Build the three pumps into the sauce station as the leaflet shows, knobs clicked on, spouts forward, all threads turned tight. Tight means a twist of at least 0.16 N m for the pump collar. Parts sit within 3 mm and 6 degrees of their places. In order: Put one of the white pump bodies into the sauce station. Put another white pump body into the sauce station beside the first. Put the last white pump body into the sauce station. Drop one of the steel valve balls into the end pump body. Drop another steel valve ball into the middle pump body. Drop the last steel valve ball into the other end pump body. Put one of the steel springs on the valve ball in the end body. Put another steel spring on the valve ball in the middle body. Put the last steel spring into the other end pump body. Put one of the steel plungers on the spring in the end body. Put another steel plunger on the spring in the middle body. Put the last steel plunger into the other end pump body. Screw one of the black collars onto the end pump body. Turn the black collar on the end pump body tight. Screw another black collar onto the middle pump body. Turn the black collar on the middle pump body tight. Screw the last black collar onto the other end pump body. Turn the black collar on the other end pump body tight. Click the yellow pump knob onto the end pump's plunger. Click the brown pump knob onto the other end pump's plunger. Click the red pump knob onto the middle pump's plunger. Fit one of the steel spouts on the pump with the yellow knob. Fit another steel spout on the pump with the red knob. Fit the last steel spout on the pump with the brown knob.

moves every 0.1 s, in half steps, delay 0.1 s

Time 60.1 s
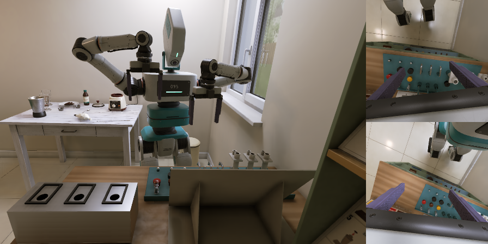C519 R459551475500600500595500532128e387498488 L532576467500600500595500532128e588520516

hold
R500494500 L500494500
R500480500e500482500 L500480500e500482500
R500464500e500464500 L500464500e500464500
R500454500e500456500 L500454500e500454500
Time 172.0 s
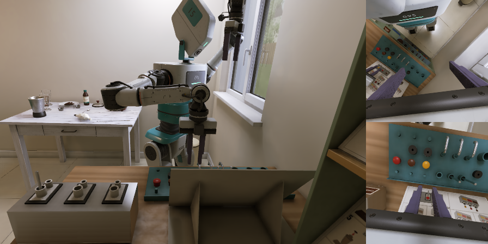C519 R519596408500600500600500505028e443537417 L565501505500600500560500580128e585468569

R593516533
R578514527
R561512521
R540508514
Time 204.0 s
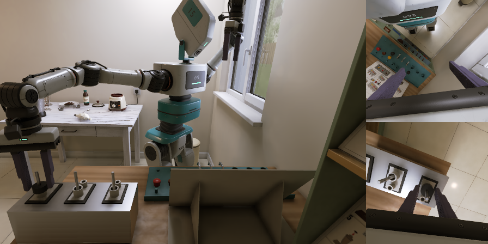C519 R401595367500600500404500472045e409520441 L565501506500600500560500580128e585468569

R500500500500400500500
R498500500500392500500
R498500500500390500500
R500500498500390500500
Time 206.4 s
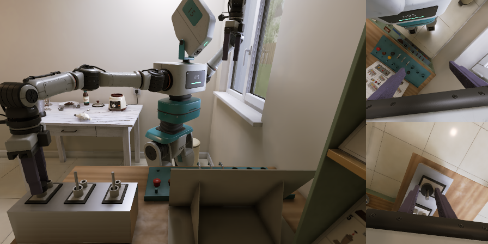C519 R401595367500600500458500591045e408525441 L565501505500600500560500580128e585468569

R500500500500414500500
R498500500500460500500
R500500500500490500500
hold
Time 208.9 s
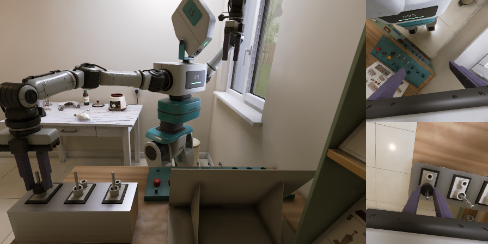C519 R401595366500600500600500499035e409523440 L565501505500600500560500580128e585468569

R500500500500608498500
R500500500500610500500
R500500500500610500500
R500500502498610500500e494502507
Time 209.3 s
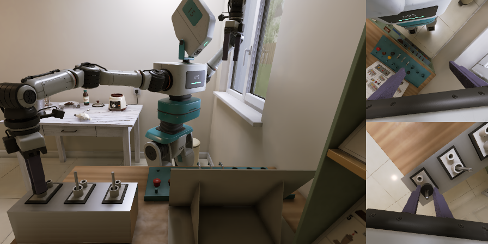C519 R401595366500600501567501426035e410522440 L565501505500600500560500580128e585468569

R500500502498610500500
R500500502500610500500
R502500500500610498500
R502500500500610500500
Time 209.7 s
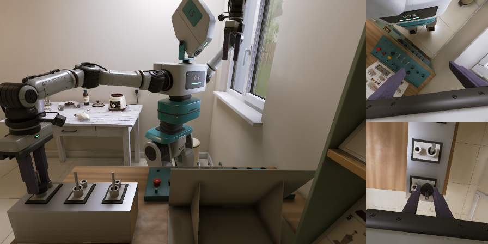C519 R400595366500600500491500400035e409522441 L565501505500600500560500580128e585468569

R500500500500610500500
R502500500500610500500
R502500500500610500500
R500500500500584500500
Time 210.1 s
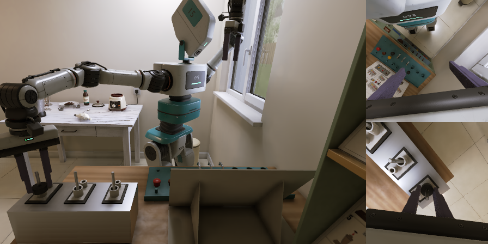C519 R401595367500600500420500440035e409521441 L565501506500600500560500580128e585468569

R500500500498540500500
hold
R500500500500502500500
hold
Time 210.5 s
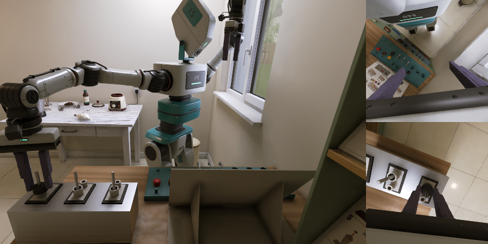C519 R401595367500600499403500474035e409520441 L565501506500600500560500580128e585468569

hold
R500500500500500500510
hold
hold
hold
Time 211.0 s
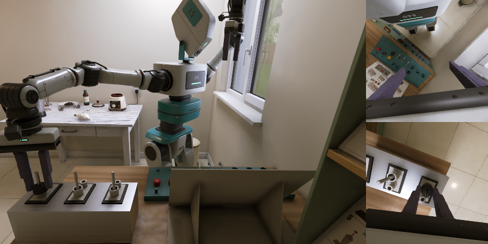C519 R401595367500600500403500474035e409520441 L565501505500600500560500580128e585468569

hold
hold
R500500500500478500500
R500500500500436500500
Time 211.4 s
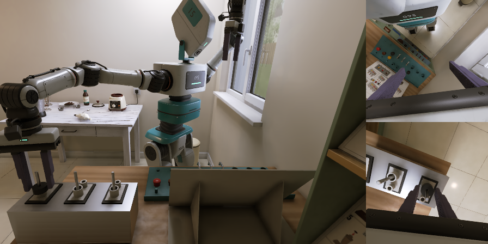C519 R401595367500600500404500473045e409520441 L565501505500600500560500580128e585468569

R500500500500404500500
R498500500500392500500
R498500500500390500500
R500500500500390500500
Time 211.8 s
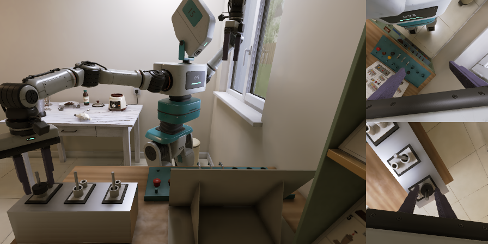C519 R400595366500600499445500416045e409521441 L565501505500600500560500580128e585468569

R500500498500390500500
R500500498502390500500
R500500500502390500500
R502500500500390500500
